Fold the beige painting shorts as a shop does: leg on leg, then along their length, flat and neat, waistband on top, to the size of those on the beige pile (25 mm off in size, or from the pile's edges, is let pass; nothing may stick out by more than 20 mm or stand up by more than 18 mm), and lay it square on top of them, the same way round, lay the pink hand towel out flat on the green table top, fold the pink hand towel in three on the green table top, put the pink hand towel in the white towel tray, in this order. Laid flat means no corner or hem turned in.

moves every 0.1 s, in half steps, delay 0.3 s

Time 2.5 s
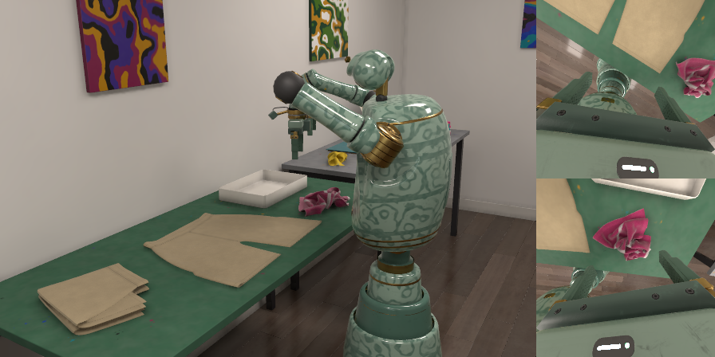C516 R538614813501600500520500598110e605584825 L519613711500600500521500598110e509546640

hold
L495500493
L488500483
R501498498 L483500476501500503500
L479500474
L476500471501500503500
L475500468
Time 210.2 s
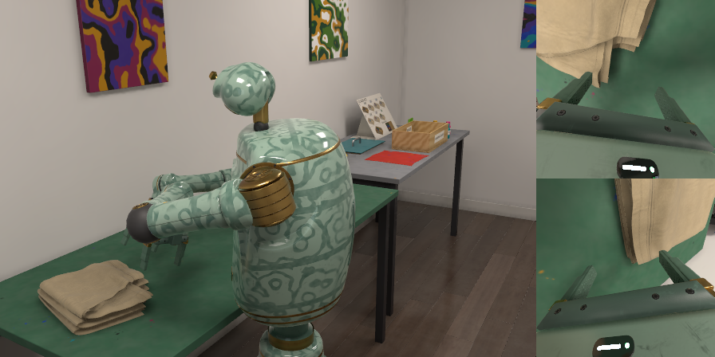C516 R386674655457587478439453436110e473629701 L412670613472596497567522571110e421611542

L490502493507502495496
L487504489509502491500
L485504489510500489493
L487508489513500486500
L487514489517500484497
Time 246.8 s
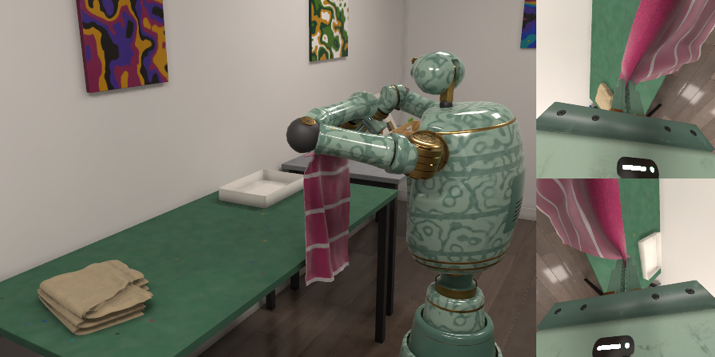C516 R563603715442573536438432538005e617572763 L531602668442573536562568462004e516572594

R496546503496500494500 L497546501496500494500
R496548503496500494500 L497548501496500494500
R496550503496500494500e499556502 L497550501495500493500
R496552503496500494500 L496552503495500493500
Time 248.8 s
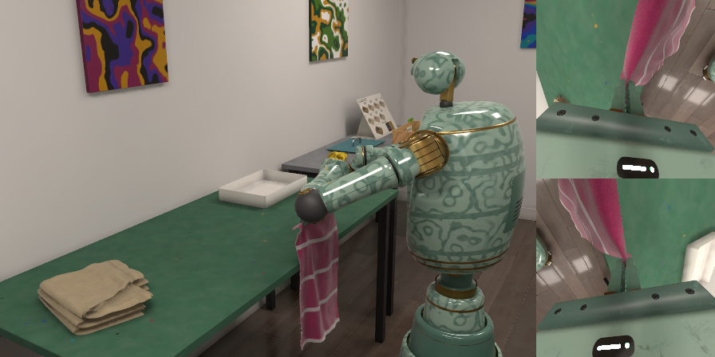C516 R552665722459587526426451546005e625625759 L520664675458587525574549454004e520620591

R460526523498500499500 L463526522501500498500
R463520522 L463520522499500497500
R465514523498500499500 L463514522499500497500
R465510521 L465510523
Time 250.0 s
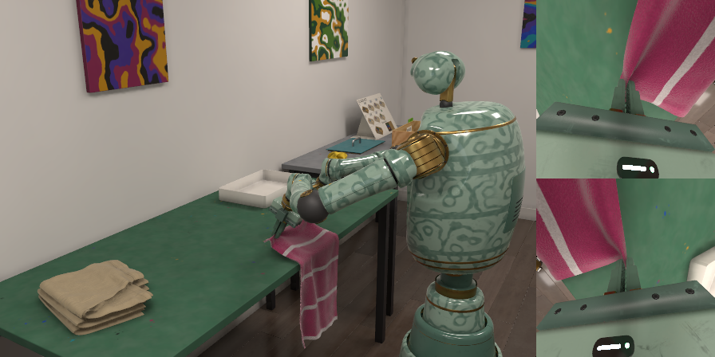C516 R528680737462590524424455547005e616628752 L496679689462589523576545453004e523625603

R475502515 L475502515
R477500516500500500500 L478502514498500499500
R478500514 L478500514
R479500512 L478500514
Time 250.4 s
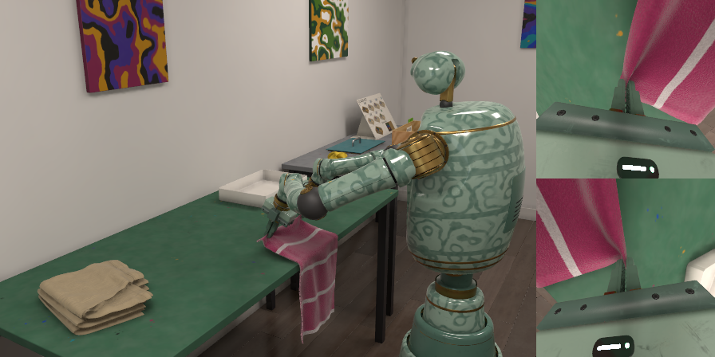C516 R522682741463590523424456548005e612626749 L489680693463590523577544453004e523624608

R481500511500500500500 L481500513
R481500513498500499500 L480498510501500498500
R481498511 L481498511
R488498506
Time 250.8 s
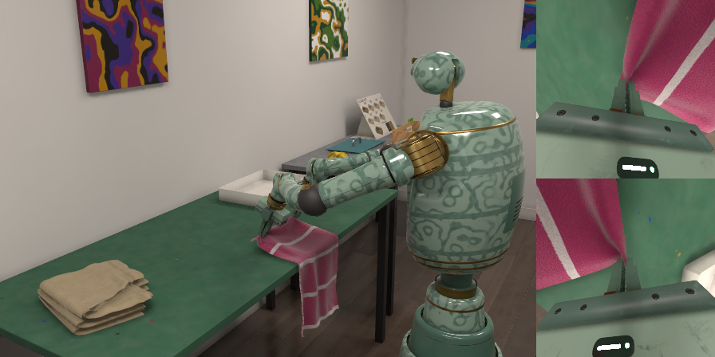C516 R517682744463590523423457548005e608625747 L484680696463590522577543452004e524623614

L499498502
R502498501 L500498500
hold
L500498500498500499500
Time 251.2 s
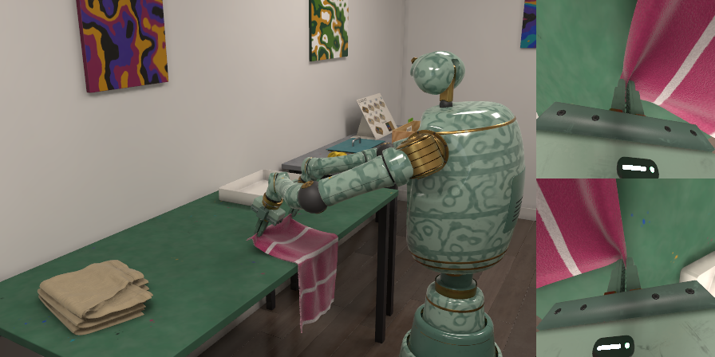C516 R514682746464591522423458548005e605624744 L481680698464590523577543452004e524622617

hold
hold
R493510505501500498500 L512510494498500499500
R484518510 L520518492497498496500
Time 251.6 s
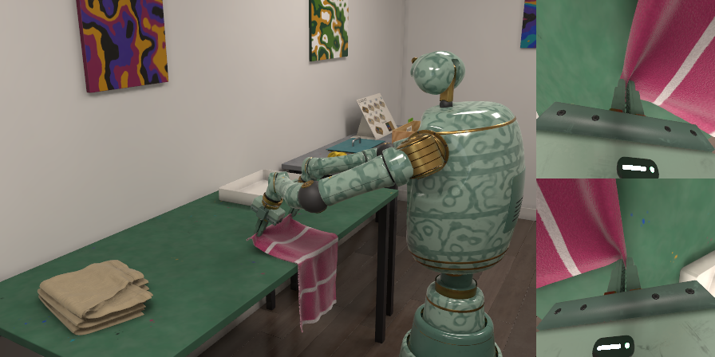C516 R514682746464590522423457548005e605624744 L481680698464591522577542452004e524622617

R488512506 L514514494497498496500
hold
hold
R502498501 L503498499
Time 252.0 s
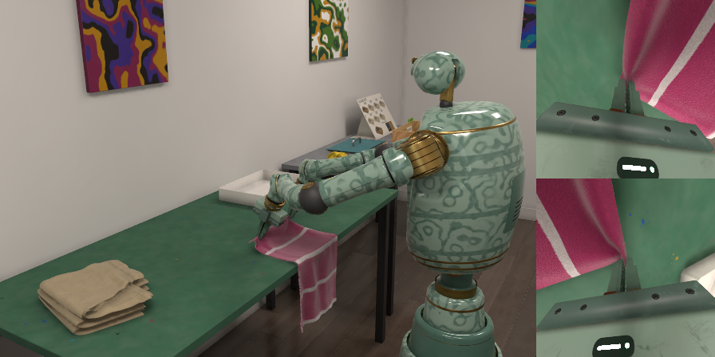C516 R512685747464591522423458548005e603624742 L483683697465591521578541452004e525623617

hold
hold
hold
B501500500
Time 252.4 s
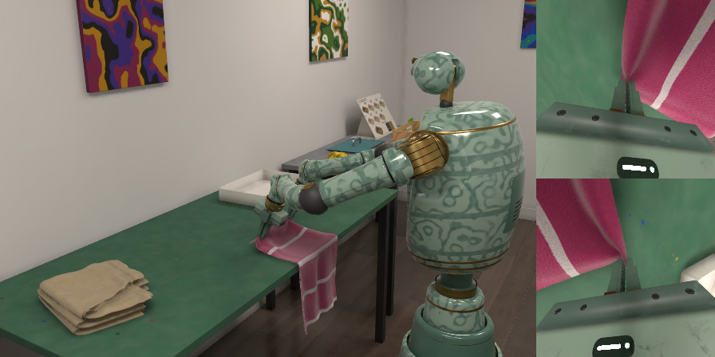C516 R512685747464591522423458548005e602624741 L484683697465592521578540452004e525623617

B503500500
B504500500
B506500500
B508500500
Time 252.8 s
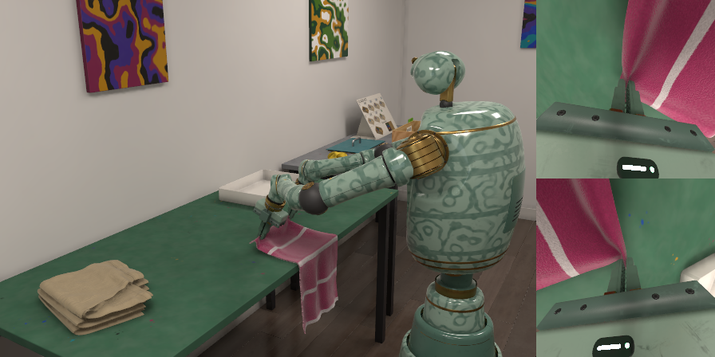C516 R511685748464591522423458548005e602624742 L484683697465591521578540452004e525623617

B509500500
B510500500
B512500501
B514501501
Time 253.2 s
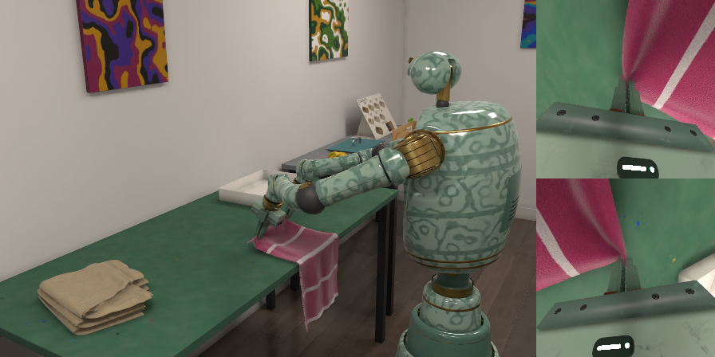C516 R509685749464591522423458548005e600624743 L481683699465592521578540452004e522623618

B515501500
B516500500
B517500500
B518500500
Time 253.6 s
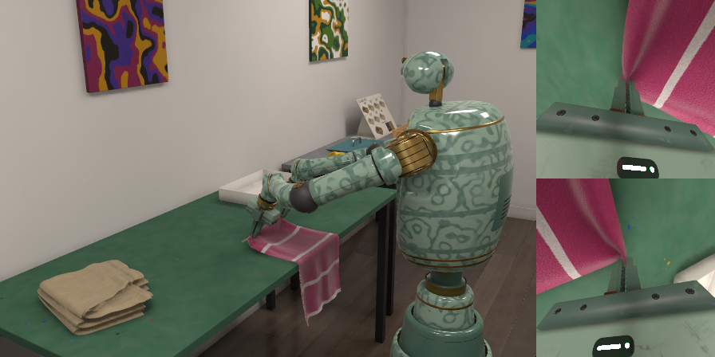C516 R504685752464591522423458548005e595624746 L476683702465592521578540452004e518623621

B519500500
B520501501
B521501501
B522500500
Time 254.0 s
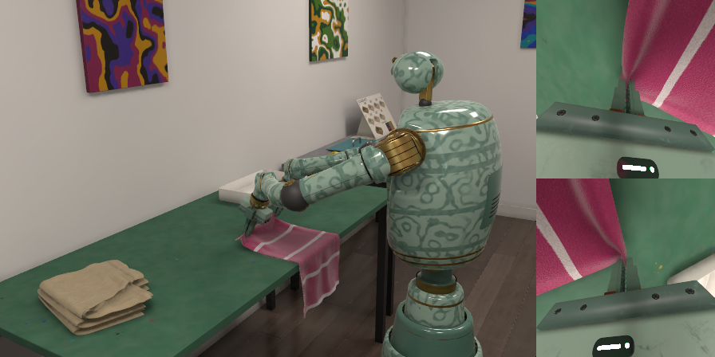C516 R497685756464591522423458548005e589624750 L470683706465592521578540452004e512623625

B523500500
B523500500
B523500501
B523501501
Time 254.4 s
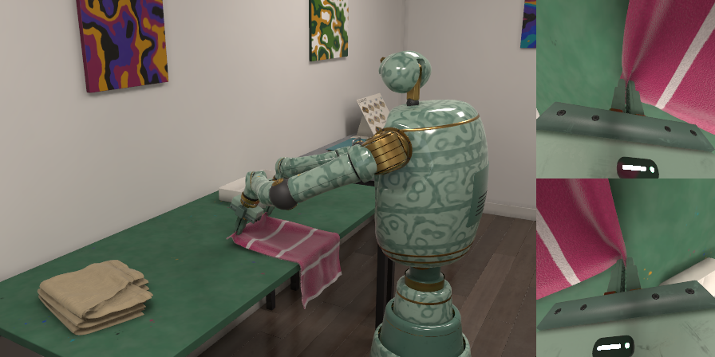C516 R489685761464591522423458547005e581624755 L461683711465592521578540452004e504623630

B524501500
B524500500
B524500501
B523501501
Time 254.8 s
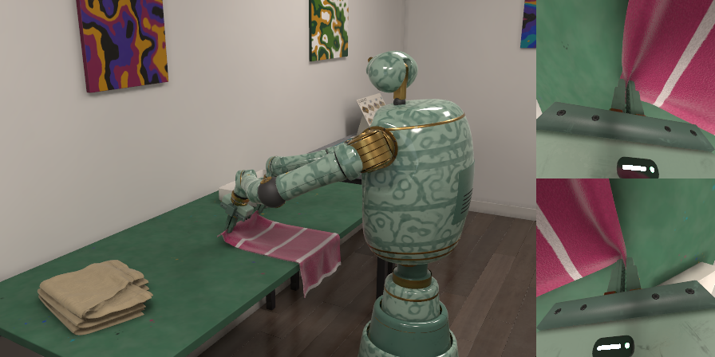C516 R480685766464591522423458547005e572624760 L452683716465592521578540453004e495623635

B523501500
B523500500
B523500500
B522500500
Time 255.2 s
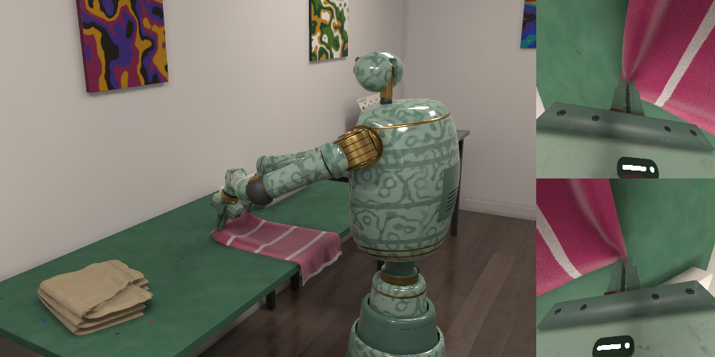C516 R471685771464591522423458547005e562624765 L443683721465592520578540453004e486623640

B521501500
B520501501
B519500501
B518500500
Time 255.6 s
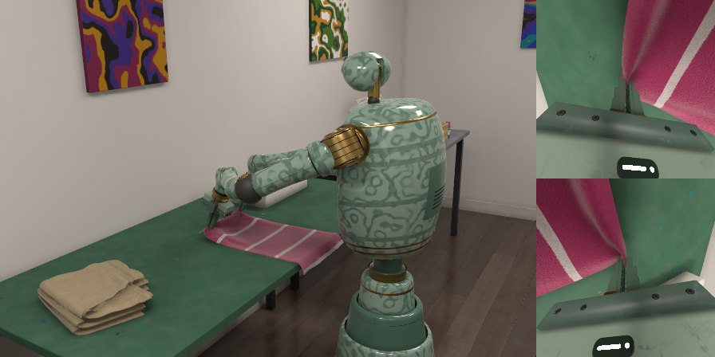C516 R462685777464591522423458547005e554624771 L435683726465592520578540453004e477623646

B517500500
B516500500
B515500500
B514501500
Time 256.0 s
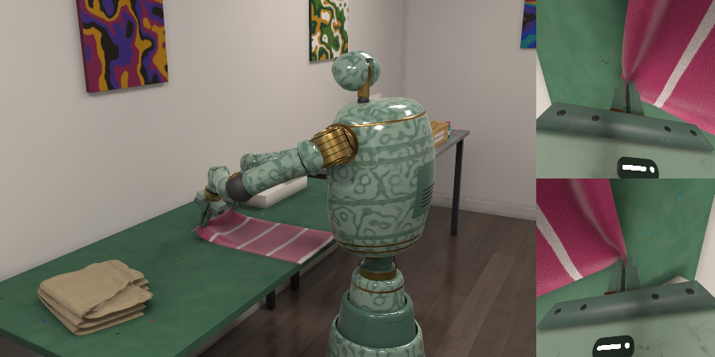C516 R455685781464591522423458547005e546624775 L427683731465592520578540453004e470623650

B512501501
B510500501
B509500500
B508500500
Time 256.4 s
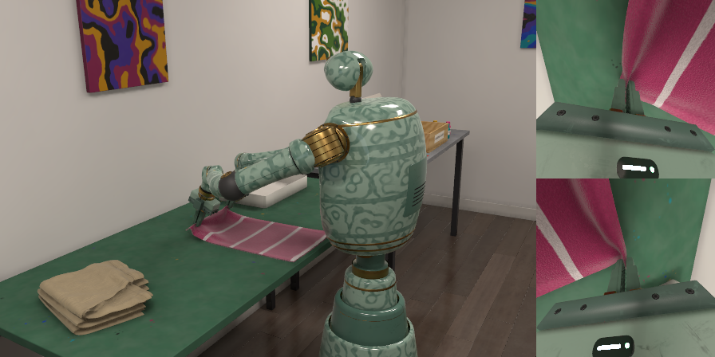C516 R449685784464591522422458547005e540624779 L422683734465592520578540453004e464623653

B506500500
B504500500
B503500500
hold
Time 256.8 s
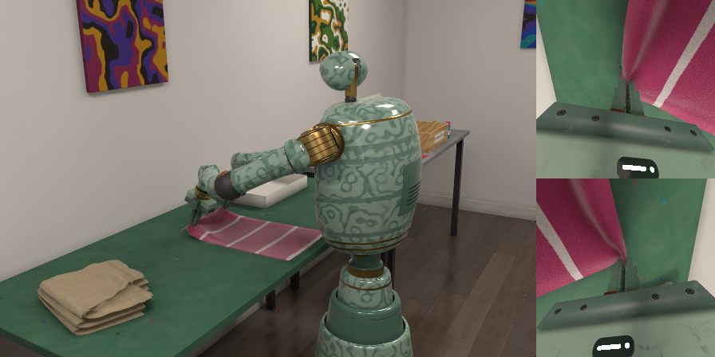C516 R446685786464591522422458547005e537624781 L418683736465592520579540453004e460623655

hold
hold
hold
R500504500498500499500 L500504500
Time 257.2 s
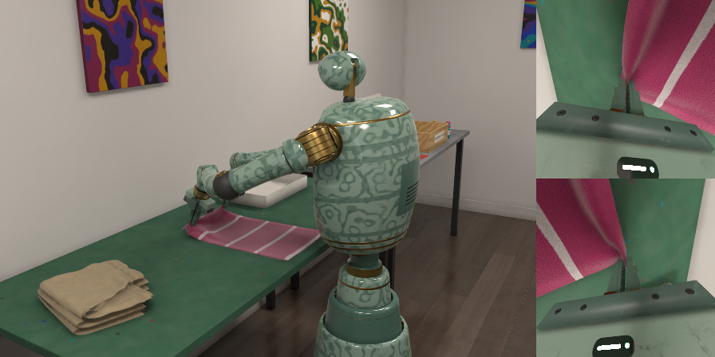C516 R445685787464591522422458547005e536624781 L418683736465592520579540453004e459623656

R497510501499500497500 L497510501499500497500
R495516502498500495500 L496516503498500495500
R495520502496500494500 L496518503496502494500
R494522504496500494500 L496520503
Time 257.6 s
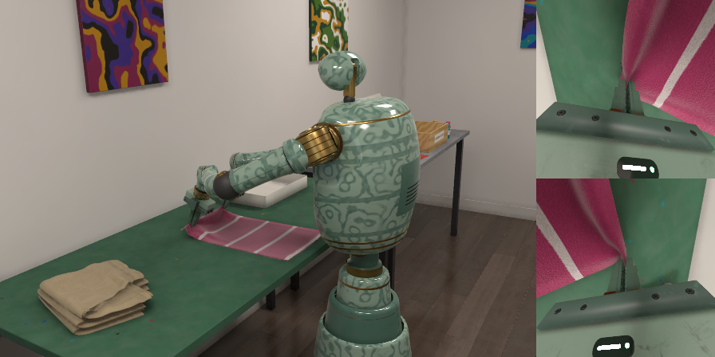C516 R445686787465591521422459547005e535624781 L418684736465592520579540453004e459623656

R494520504495502496500 L495520502497500496500
R495516502497502496500 L495516502497500496500
R497512501499500497500 L496510503499500497500
hold
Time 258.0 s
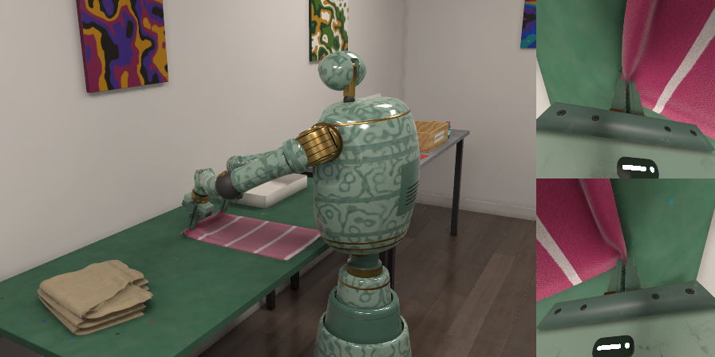C516 R443690787469593519420464548005e531623776 L416688737469593519580536452004e461624660

hold
hold
R499500502 L497500501498502499510
R496500505498500499512 L495500502498502499513
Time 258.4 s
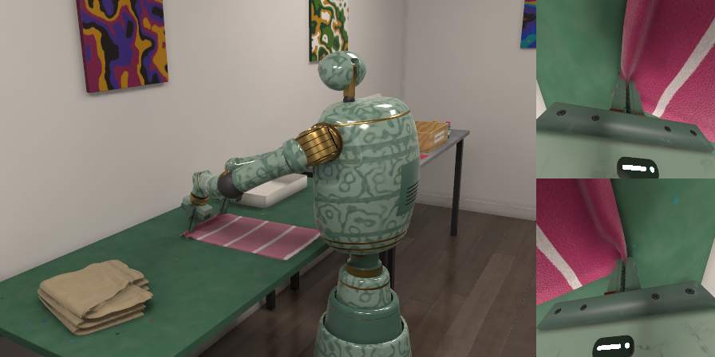C516 R443693788471594518420465549005e528622772 L416691737470594518580535451004e462624663

R493498505 L494498504
R490498506500500500526 L493498505501500498514
R488496507 L489496508
R493498505501500498514e456456421 L488498507500500500514
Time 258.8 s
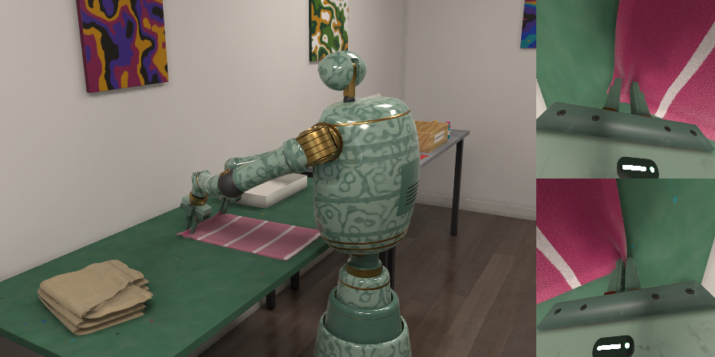C516 R442693789471594517420466549016e527621770 L415691738471594517580534450017e463624664

R498498504e467464435 L486496506
Re492488476 L488496506
R502502501502500501500e500498496 L493496505
R502502501e501500498 L498498504
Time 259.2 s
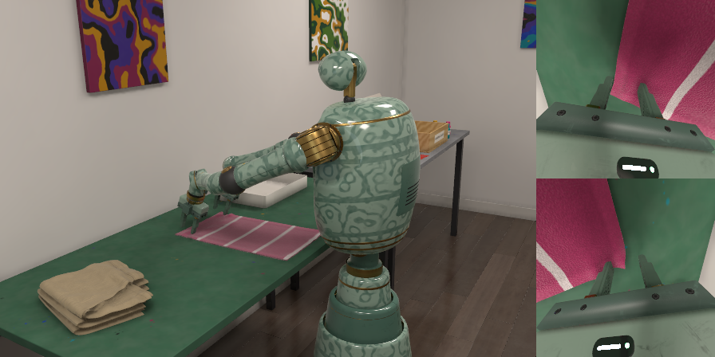C516 R440692790471594517420467549044e520615760 L412690739472594518580533450045e463623668

Re500502500
hold
R499496502 L500494500
R490468506e509500528 L496466503
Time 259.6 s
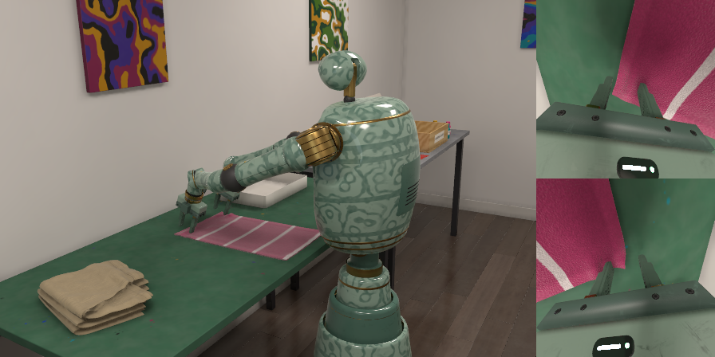C516 R440692790471594518420466549044e519613756 L411690740472594518580534450045e464621670

R481440511e512494548 L494438504
R494448504e528512567 L504446500
R512470493 L516472490
R526476488 L526480483
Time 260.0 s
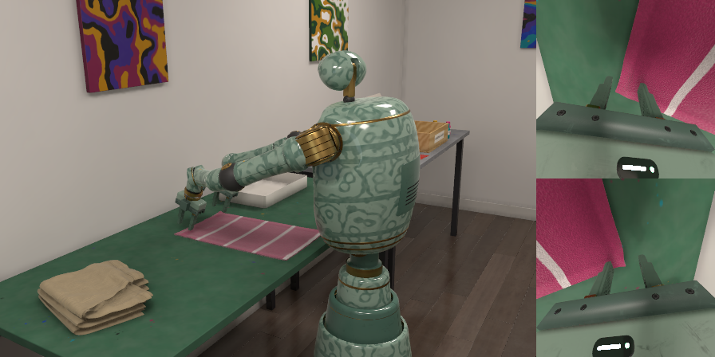C516 R438687791471594518420466549045e520613759 L410685741471594518580534450045e463620670

R539474479498500499500 L538476476499500497500
R550470469495500496500 L550470469497500496500
R562468463495500493500 L562470463495500493500
R570472460495500491500 L568474459494500490500
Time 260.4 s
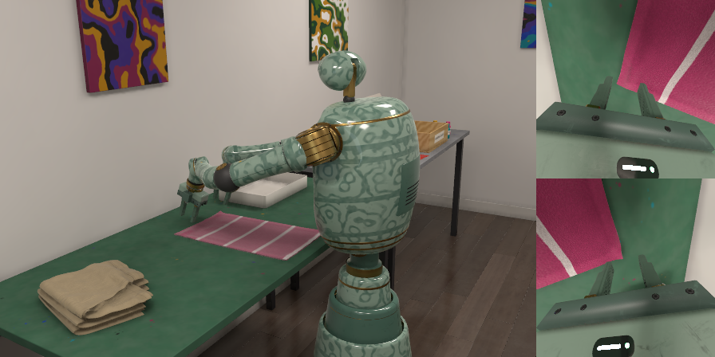C516 R441680789471594518420466549045e527617774 L414677738471594518580534450045e460619663

R572480457494500490500 L572480457494500488500
R560488462494500490500 L560486462494500490500
R532494480 L532494480
R509498495497500496500 L509500495497500496500
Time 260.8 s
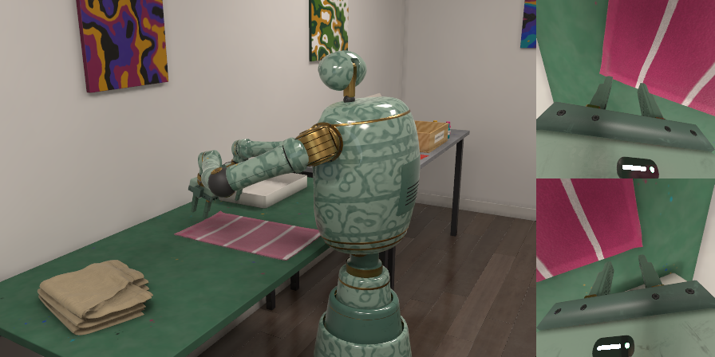C516 R455673781476596515418471550045e538622785 L428671730476596515581528449045e456619652

hold
hold
hold
L501498498
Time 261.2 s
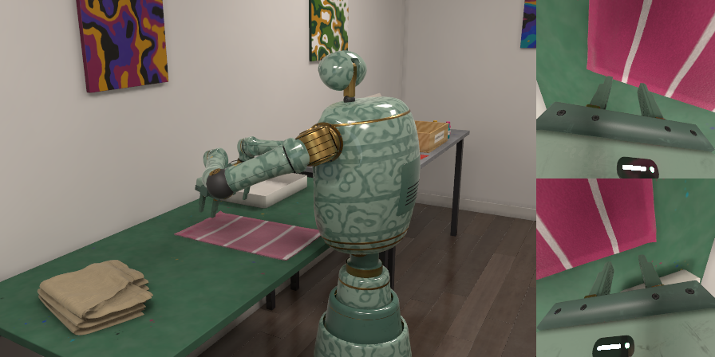C516 R461672777479597513417476551045e542624789 L434670726479597513582524449045e455619647

R501500498
R499498497
R501498498
hold
hold
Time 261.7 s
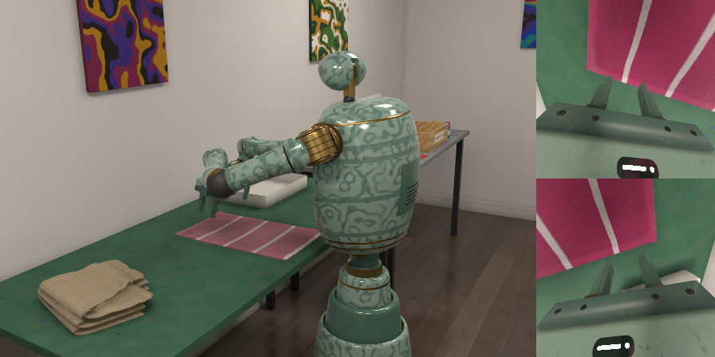C516 R461672777479597513417476551045e542624789 L434670726480597512582524448045e455619647

hold
B493501501
B479504502
B467507503
B465508503
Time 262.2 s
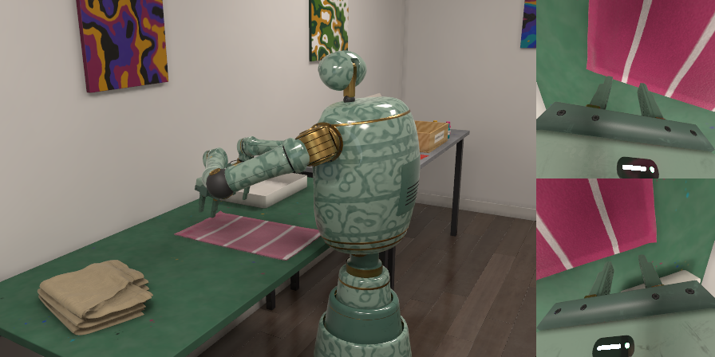C516 R461672777479597513417476551045e542624789 L434670726480597512582524449045e455619647

B472506503
hold
hold
hold
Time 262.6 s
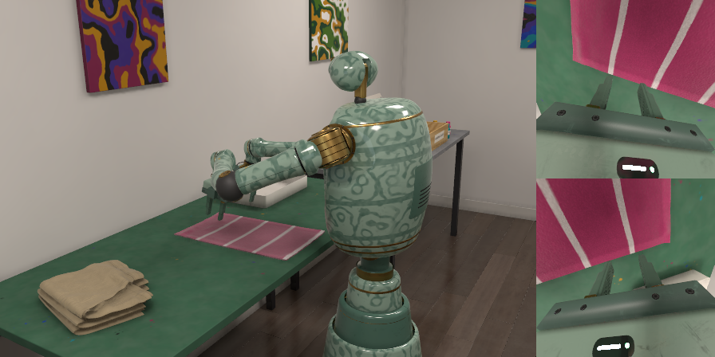C516 R470672767479597513417475550045e550624780 L443669716479597512583524449045e465619638

hold
hold
hold
hold
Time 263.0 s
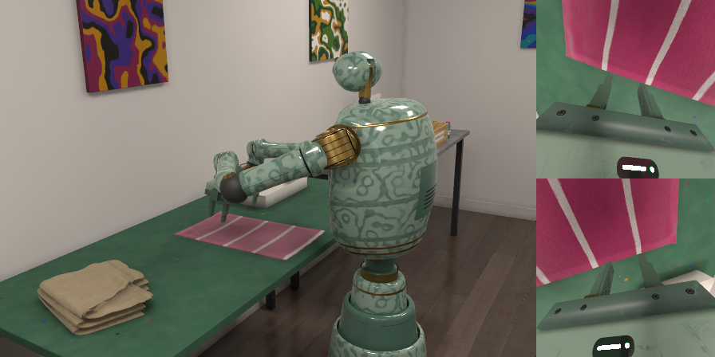C516 R471673766479597512417476550045e552624778 L444670714480597512583523449045e467619635

R515500496 L512500494
R532498489499500497500 L524498487498500499500
R543498485 L531498486499500497500
R545502484499500497497 L534500485499500497497
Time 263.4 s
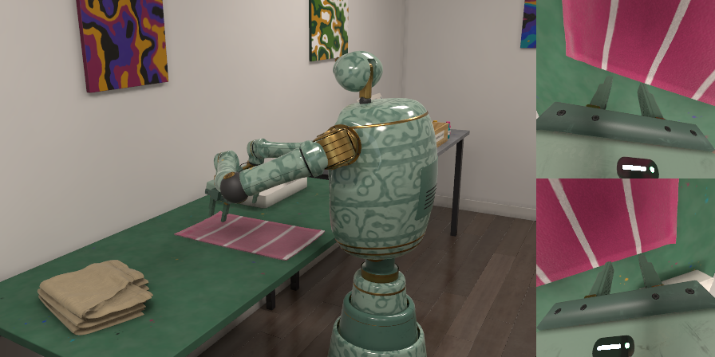C516 R471672765479597512417476550045e552624778 L444670714480597512583524449045e467619635

R551502482497500496497 L538502481497500496500
R557500478497500496500 L544502477
R568502473497502496500 L553502472497500496500
R576504470496502494500 L559502469498500495500
